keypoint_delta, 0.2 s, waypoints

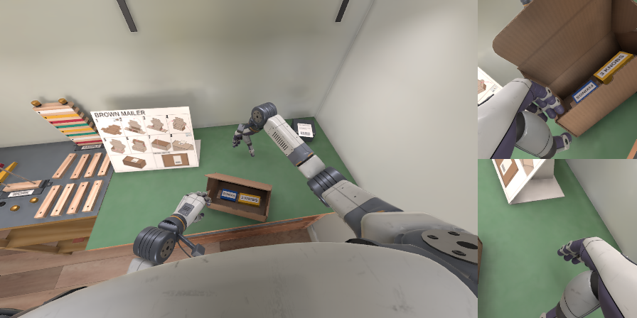R 21 582 473, 6 96 -29, -68 25 69, 96, tips 16 -12 123, 21 106 124, 4 106 125, -12 107 121, -28 104 102. L -129 593 194, 11 96 26, -37 28 -89, 30, tips 15 -25 124, 21 -69 125, 5 -70 125, -12 -70 121, -28 -72 109. Base. Head -9 54. Camera 704, 0 81 58, 100 0 0

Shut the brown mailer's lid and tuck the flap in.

R500501500t499501500i500500500m500500500r500500500l500500499 L523502499496502492499501501t500501500i500500500m500500500r500500500l500500500 B500500500 E500500
